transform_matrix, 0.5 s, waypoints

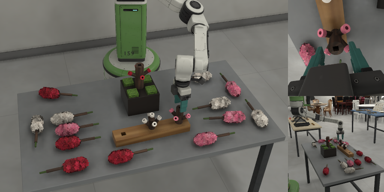R 834 236 847, 0 0 -100, -96 -29 0, 56. Base. Camera 2179 43 2005, -77 2 -63, 1 100 1
matrix: 0.292 -0.956 -0.004 0.834 -0.956 -0.292 0.003 0.236 -0.004 0.003 -1.000 0.847; gripper: 0.056
base: 0.000 0.000 0.000

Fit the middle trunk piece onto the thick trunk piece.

matrix: 0.291 -0.957 0.000 0.834 -0.957 -0.291 0.002 0.236 -0.002 -0.001 -1.000 0.814; gripper: 0.027
